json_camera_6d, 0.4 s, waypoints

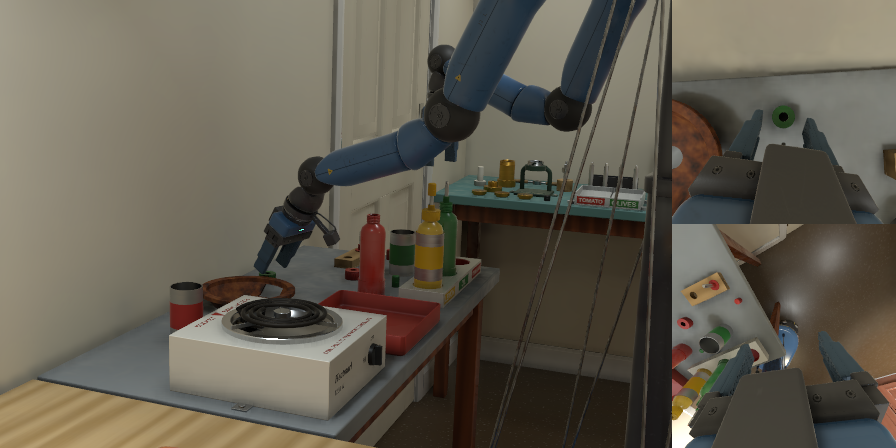R 241 -152 2180, -2 98 21, 60 -15 79, 94. L -131 79 1929, -42 78 47, 60 -15 78, 59. Base. Camera 521, 2 -98 -21
{"right": {"position": [0.241, -0.152, 2.180], "rotation": [-0.803, -0.140, 0.580, 0.596, -0.152, 0.788], "gripper": 0.094}, "left": {"position": [-0.131, 0.079, 1.929], "rotation": [-0.679, -0.613, 0.404, 0.602, -0.149, 0.784], "gripper": 0.059}, "base": [0.000, 0.000, 0.000]}

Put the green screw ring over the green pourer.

{"right": {"position": [0.241, -0.152, 2.181], "rotation": [-0.803, -0.141, 0.580, 0.596, -0.152, 0.789], "gripper": 0.094}, "left": {"position": [-0.142, 0.098, 1.940], "rotation": [-0.677, -0.613, 0.407, 0.609, -0.157, 0.777], "gripper": 0.059}, "base": [0.000, 0.000, 0.000]}
